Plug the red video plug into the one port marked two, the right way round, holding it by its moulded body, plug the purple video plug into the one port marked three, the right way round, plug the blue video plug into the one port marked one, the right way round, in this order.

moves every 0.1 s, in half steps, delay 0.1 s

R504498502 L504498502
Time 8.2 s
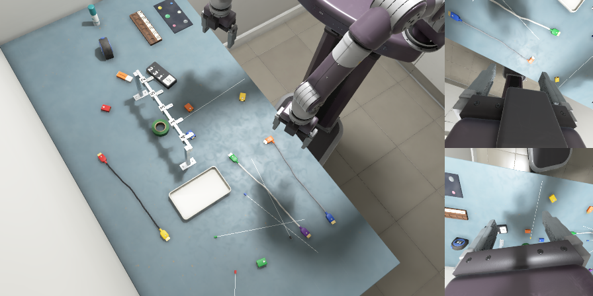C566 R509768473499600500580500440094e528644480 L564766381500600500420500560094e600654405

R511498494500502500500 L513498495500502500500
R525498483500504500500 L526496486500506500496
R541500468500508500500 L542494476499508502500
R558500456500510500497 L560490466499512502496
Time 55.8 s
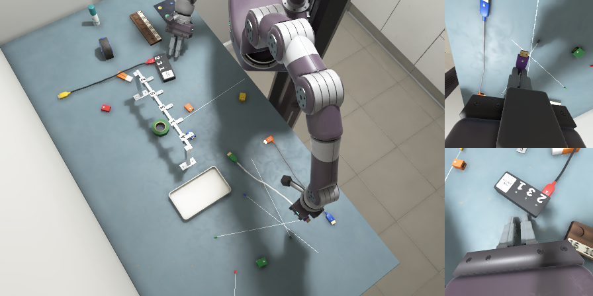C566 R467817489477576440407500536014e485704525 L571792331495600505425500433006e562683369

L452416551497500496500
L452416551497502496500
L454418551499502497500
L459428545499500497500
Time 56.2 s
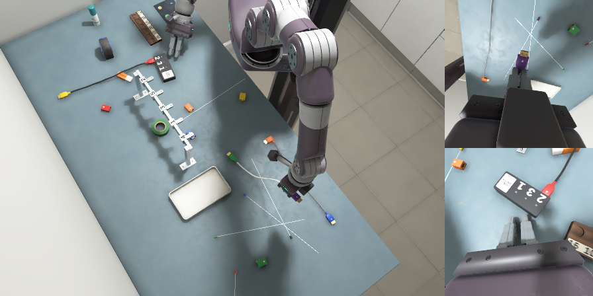C566 R467817489477576440407500536014e485704525 L560774342498600501425500434006e554663380

L467440538499500497500
L476456528
L483468518500500500500
L491482509
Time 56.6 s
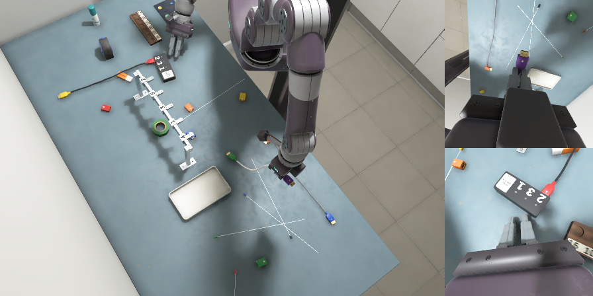C566 R467817489477576440407500536014e485704525 L554762349500600500425500434006e548651391

hold
L501498503
hold
hold
hold
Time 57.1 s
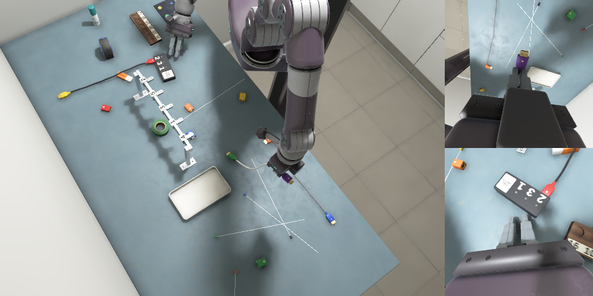C566 R467817489477576440407500536014e485704525 L553761349500600500425500434006e547650393

hold
L495490506
L490480511500502500500
L484470515500506500500
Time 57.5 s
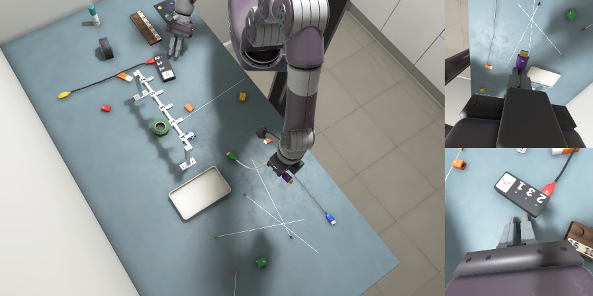C566 R467817489477576440407500536014e485704525 L552760350500600500425500434006e547649394

L477460516497510501500
L469452514496514500500
L464446512495518502500
L457440507495524502500
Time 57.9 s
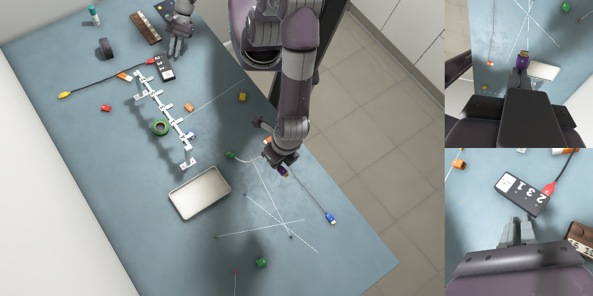C566 R467817489477576440407500536014e485704525 L547752353501600498420499440006e544644401

L451438501493528501500
L439436498490536502500
L431436492488542501500
L425442485487546500500
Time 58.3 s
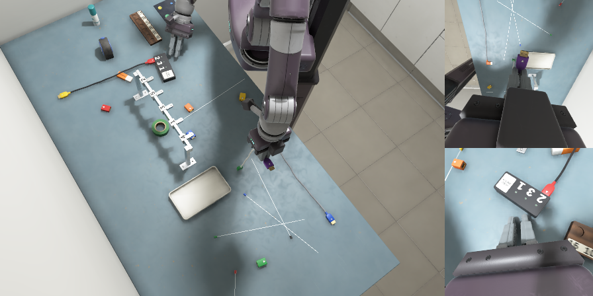C566 R467817489477576440407500536014e485704525 L536739353499600491409496459006e540638412

L420448478487550500500
L415460469487552499500
L409470462486556498500
L404480464486558498500
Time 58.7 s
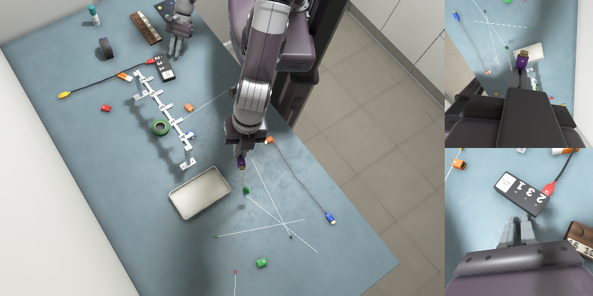C566 R467817490477576440407500536014e485704525 L518728348496598483400495495006e535636416

L402486468487558499500
L402492474488558497500
L399494480488558497500
L399496488490556498500
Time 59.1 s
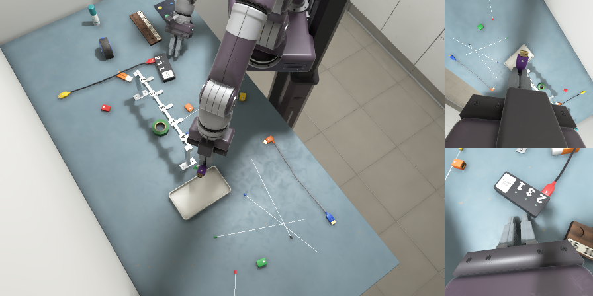C566 R467817489477576440407500536014e485704525 L497725341490597477408500539006e528639411

L400498497491558496500
L403500510489558495500
L403502519489558495500
L405500529491558496500
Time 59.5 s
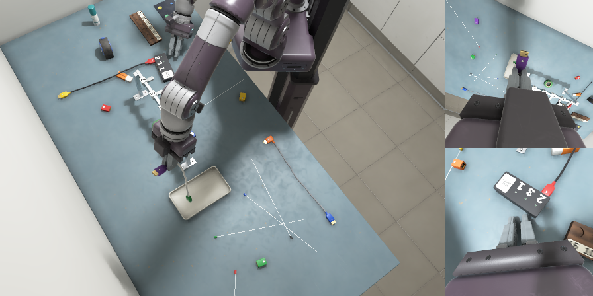C566 R467817489477577440407500536014e485704525 L474725340485596476433508574006e519642407

L410500537491558496500
L409502548490558498500
L409502557490558498500
L412504565491556496500
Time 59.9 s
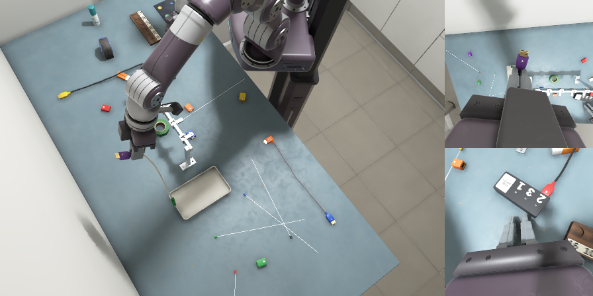C566 R467817489477577440407500536014e485704525 L453725348478595477471516594006e511645407

L414504570490556498500
L418504577489556499500
L417504583489556499500
L418506590489554499500
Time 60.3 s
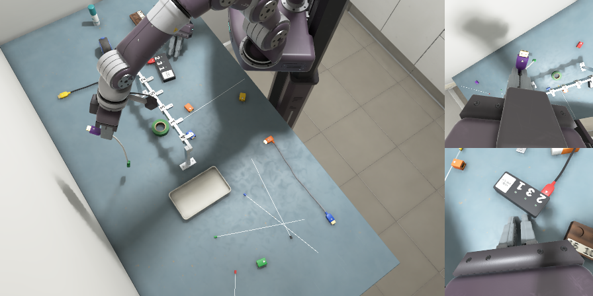C566 R467817489477577440407500536014e485704525 L432727365471594481518525595006e501648413

L419506594489552499500
L422506596491550500500
L423506599490550502500
L429506601489550504500
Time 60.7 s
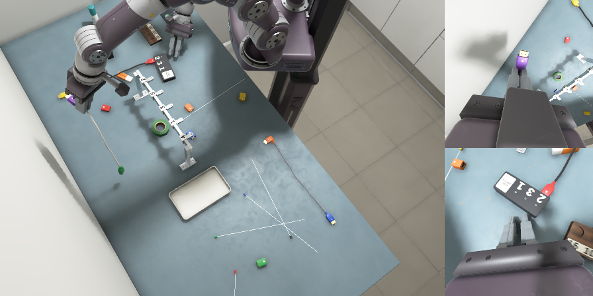C566 R467817489477577440407500536014e485704525 L416728383467593485549531582006e495650418

L429508606489552504500
L432508603489550504500
L438508601489548506500
L444508597487550505500
